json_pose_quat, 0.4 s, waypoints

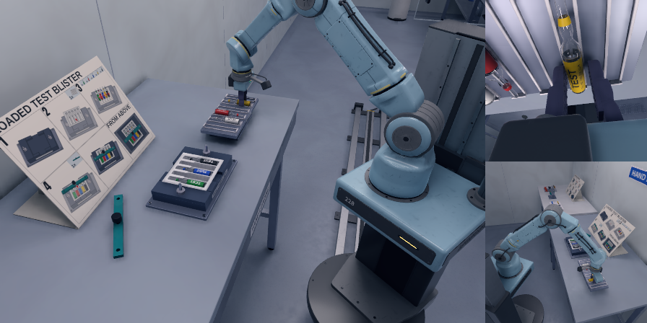R 178 -549 68, 0 0 -100, -81 -59 0, 23. Base. Camera 860 365 680, -48 -64 -61, -80 60 0
{"arm": {"position": [0.178, -0.549, 0.068], "rotation": [0.001, 0.891, -0.453, -0.001], "gripper": 0.023}, "base": [0.000, 0.000, 0.000]}

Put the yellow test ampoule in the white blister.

{"arm": {"position": [0.177, -0.550, 0.069], "gripper": 0.013}}
